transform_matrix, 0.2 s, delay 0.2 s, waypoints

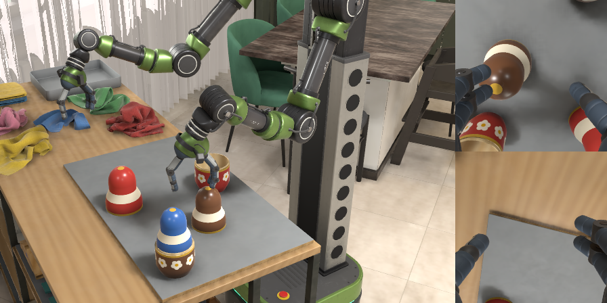R 710 -331 174, 0 0 -100, -94 -34 0, 89, tips 0 -54 146, 12 53 147, -12 53 147. L 614 290 168, 0 1 -100, 95 -32 0, 81, tips 0 50 146, 12 -49 147, -12 -48 147. Base. Camera 1257 1468 977, -48 -74 -47, -84 54 0
right matrix: 0.336 -0.942 -0.001 0.710 -0.942 -0.336 0.003 -0.331 -0.003 0.000 -1.000 0.174; gripper: 0.089; thumb: 0.000 -0.054 0.146; index: 0.012 0.053 0.147; middle: -0.012 0.053 0.147
left matrix: 0.315 0.949 -0.003 0.614 0.949 -0.315 0.006 0.290 0.005 -0.005 -1.000 0.168; gripper: 0.081; thumb: 0.000 0.050 0.146; index: 0.012 -0.049 0.147; middle: -0.012 -0.048 0.147
base: 0.000 0.000 0.000

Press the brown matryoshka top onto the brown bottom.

right matrix: 0.344 -0.939 -0.002 0.710 -0.939 -0.344 0.004 -0.332 -0.004 0.001 -1.000 0.174; gripper: 0.090; thumb: 0.000 -0.053 0.146; index: 0.012 0.052 0.147
left matrix: 0.328 0.945 -0.005 0.563 0.945 -0.328 -0.002 0.278 -0.004 -0.004 -1.000 0.157; middle: -0.012 -0.049 0.147
